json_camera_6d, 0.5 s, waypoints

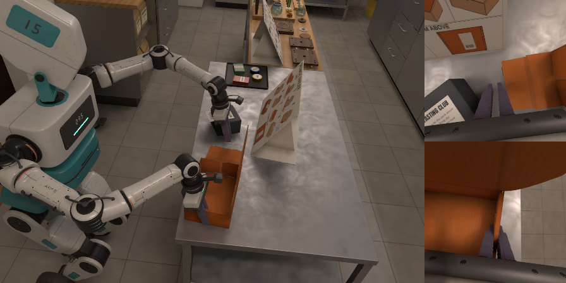R -21 270 1196, 21 76 61, -21 65 -73, 9. L 70 -18 1495, 20 77 61, -21 64 -74, 13. Base. Camera 1023, 5 -74 -67
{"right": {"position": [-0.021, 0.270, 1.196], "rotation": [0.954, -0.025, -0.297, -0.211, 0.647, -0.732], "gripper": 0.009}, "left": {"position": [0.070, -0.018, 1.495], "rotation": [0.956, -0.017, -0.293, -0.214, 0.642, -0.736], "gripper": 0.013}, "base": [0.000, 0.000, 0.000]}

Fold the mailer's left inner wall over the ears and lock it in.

{"right": {"position": [-0.022, 0.272, 1.197], "rotation": [0.955, -0.021, -0.297, -0.213, 0.648, -0.731], "gripper": 0.000}, "left": {"position": [0.066, 0.008, 1.508], "rotation": [0.956, -0.017, -0.292, -0.214, 0.643, -0.736], "gripper": 0.013}, "base": [0.000, 0.000, 0.000]}
